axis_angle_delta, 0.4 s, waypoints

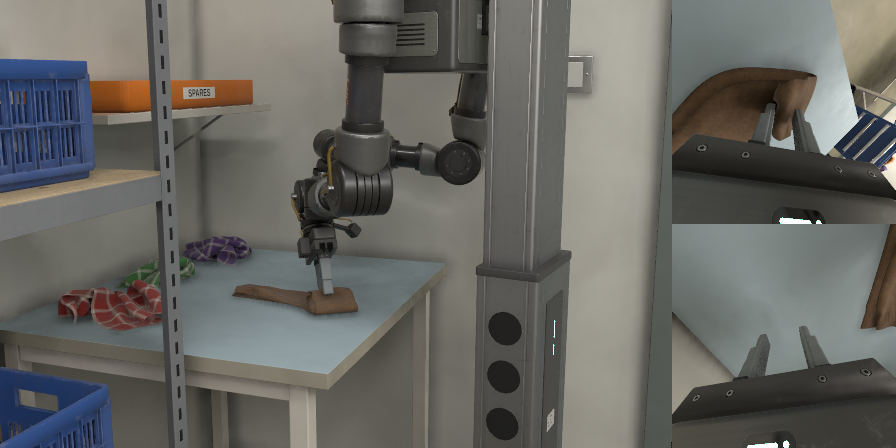R 424 -128 881, 17 3 -98, -16 99 0, 42. L 259 104 816, -36 35 -87, -62 61 50, 25. Base. Camera -557 1397 1236, 51 -84 -18, -85 -52 -1

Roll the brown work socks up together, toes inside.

right position: 0.0 0.0 0.0
left position: 1.8 -1.8 0.8; rotation: -0.67 -0.74 0.00 3.8
base: 0.0 0.0 0.0
